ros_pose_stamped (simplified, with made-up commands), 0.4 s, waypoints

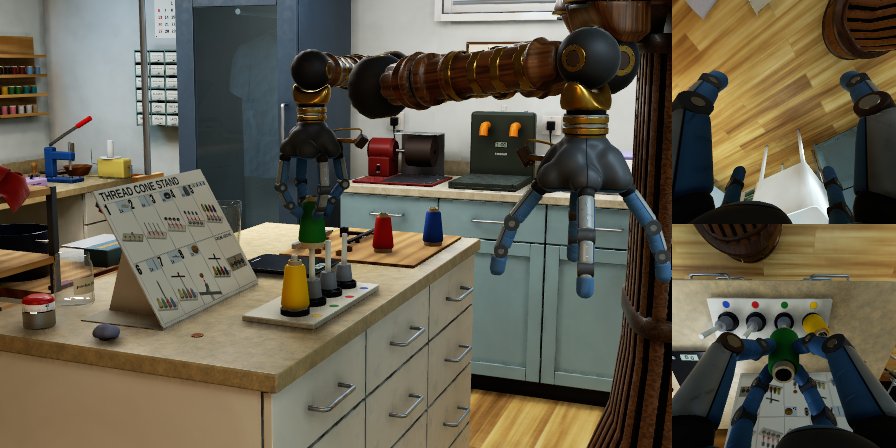R 645 182 1076, 0 0 -100, 84 54 0, 38, tips 0 -29 179, 29 0 178, 0 28 178, -29 0 179. L 150 748 1098, 0 0 -100, 0 -100 0, 195, tips 0 110 179, 110 0 179, 0 -110 179, -110 0 179. Base. Camera 248 2052 1376, 18 -97 -17, -98 -18 0
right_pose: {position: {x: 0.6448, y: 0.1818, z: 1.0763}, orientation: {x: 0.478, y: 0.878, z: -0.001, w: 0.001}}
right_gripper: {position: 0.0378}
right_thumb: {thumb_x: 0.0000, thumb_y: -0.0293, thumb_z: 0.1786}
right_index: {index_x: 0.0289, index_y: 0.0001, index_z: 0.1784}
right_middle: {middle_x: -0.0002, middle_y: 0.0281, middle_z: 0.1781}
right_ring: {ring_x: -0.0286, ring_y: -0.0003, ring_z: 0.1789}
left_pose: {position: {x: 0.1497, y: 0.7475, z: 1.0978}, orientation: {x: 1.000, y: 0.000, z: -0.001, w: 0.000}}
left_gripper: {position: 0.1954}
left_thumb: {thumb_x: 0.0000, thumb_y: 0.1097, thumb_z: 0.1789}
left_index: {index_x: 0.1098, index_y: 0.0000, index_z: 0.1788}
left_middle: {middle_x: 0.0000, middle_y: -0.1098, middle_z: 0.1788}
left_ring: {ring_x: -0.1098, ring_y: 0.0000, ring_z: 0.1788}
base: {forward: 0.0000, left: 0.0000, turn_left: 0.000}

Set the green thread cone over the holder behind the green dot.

right_pose: {position: {x: 0.6462, y: 0.1819, z: 1.0102}, orientation: {x: 0.479, y: 0.878, z: -0.008, w: -0.001}}
right_gripper: {position: 0.0235}
right_thumb: {thumb_x: 0.0000, thumb_y: -0.0137, thumb_z: 0.1711}
right_index: {index_x: 0.0060, index_y: -0.0007, index_z: 0.1665}
right_middle: {middle_x: -0.0003, middle_y: 0.0067, middle_z: 0.1665}
right_ring: {ring_x: -0.0046, ring_y: -0.0020, ring_z: 0.1659}
left_pose: {position: {x: 0.1499, y: 0.7474, z: 1.0978}, orientation: {x: 1.000, y: 0.000, z: 0.000, w: 0.000}}
base: {forward: -0.0001, left: 0.0002, turn_left: 0.001}
